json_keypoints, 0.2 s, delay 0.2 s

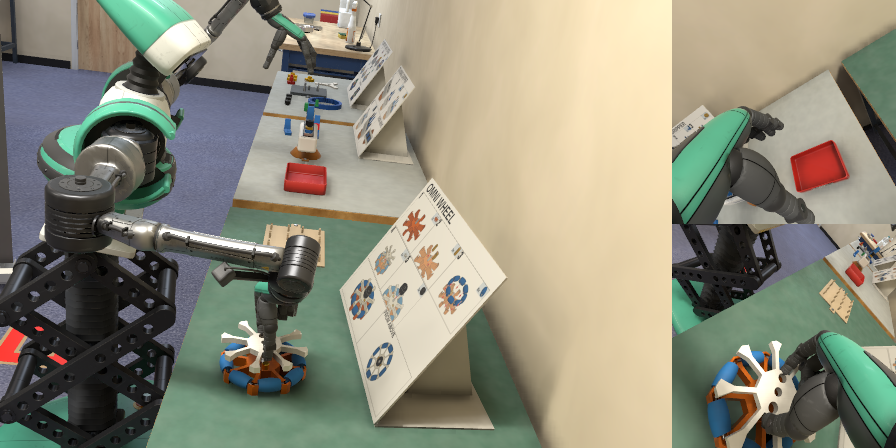R 307 -525 58, 0 4 -100, -7 100 4, 35, tips 14 9 124, 15 73 125, 6 45 63, -10 43 56, -22 42 51. L 420 328 348, 0 0 -100, -100 0 0, 96, tips 15 12 123, 21 -106 124, 4 -106 125, -13 -107 122, -28 -104 102. Base. Camera 171 -1469 663, 22 90 -38, 97 -18 13
{"right": {"points": [306.7, -529.5, 177.7, 308.9, -552.6, 56.8, 305.1, -497.8, 58.8], "thumb": [14.2, 8.6, 124.3], "index": [15.0, 72.6, 125.4], "middle": [6.0, 44.7, 62.9], "ring": [-10.0, 43.2, 55.6], "little": [-22.0, 42.1, 50.7]}, "left": {"points": [419.9, 328.4, 467.8, 361.8, 328.4, 347.8, 477.8, 328.4, 347.7], "thumb": [15.1, 12.0, 123.1], "index": [21.1, -105.7, 124.2], "middle": [4.0, -106.2, 125.3], "ring": [-12.5, -106.9, 121.5], "little": [-28.1, -104.4, 102.2]}, "base": [0.0, 0.0, 0.000]}

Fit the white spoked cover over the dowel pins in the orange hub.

{"right": {"points": [307.7, -527.6, 169.9, 309.5, -544.8, 49.5, 306.8, -504.7, 50.4], "thumb": [15.1, 30.9, 121.4], "index": [17.4, 53.4, 120.7], "middle": [6.0, 43.9, 63.6], "ring": [-10.1, 43.4, 55.5], "little": [-21.7, 42.1, 50.6]}}
